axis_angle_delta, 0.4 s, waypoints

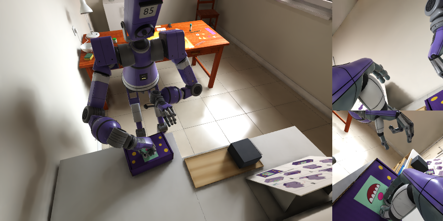R 505 -107 890, 8 -2 -100, -10 99 -3, 19, tips 16 30 124, 21 63 125, 4 64 125, -13 65 122. L 420 59 954, 85 16 -50, -49 -10 -86, 70, tips 14 -4 125, 24 -89 126, 6 -89 126, -10 -40 66. Base. Camera 910 -121 1644, -64 20 -75, 31 95 -1

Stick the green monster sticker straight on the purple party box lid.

right position: -2.1 -0.4 1.2; rotation: -0.93 0.36 -0.02 0.5; gripper: 2.0; thumb: 0.0 0.0 0.0; index: 0.0 0.2 0.1; middle: 0.0 0.1 0.1; ring: 0.0 0.1 0.0
left position: 0.1 -0.1 0.0; rotation: 0.00 0.89 -0.45 0.2; gripper: 6.9; thumb: 0.0 0.0 0.0; index: 0.0 0.0 0.0; middle: 0.0 0.1 0.0; ring: 0.0 0.0 0.0
base: 0.0 0.0 0.0
